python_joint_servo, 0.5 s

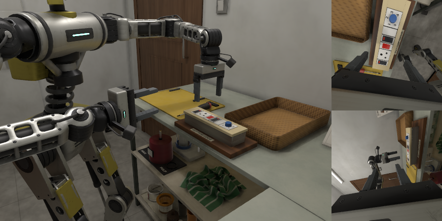R joints 17 60 -51 133 -10 2 -31, 358 -44 1029, 46 89 1, 0 1 -100, 48. L joints 89 54 -94 101 -91 85 12, 453 254 961, 0 0 -100, -57 -82 0, 100. Torso joints 445. Base. Camera 611 -598 1246, -34 86 -37, 93 36 -2
right.servo_j([0.293, 1.049, -0.888, 2.316, -0.182, 0.041, -0.543])
right.gripper.move(0.048)
left.servo_j([1.555, 0.940, -1.643, 1.757, -1.595, 1.486, 0.208])
left.gripper.move(0.100)
torso.move(0.445)
base.move(0.000, 0.000, 0.000)

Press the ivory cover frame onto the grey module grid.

right.servo_j([0.293, 1.049, -0.889, 2.316, -0.182, 0.040, -0.543])
left.servo_j([1.584, 1.285, -1.604, 2.143, -1.575, 1.552, 0.248])
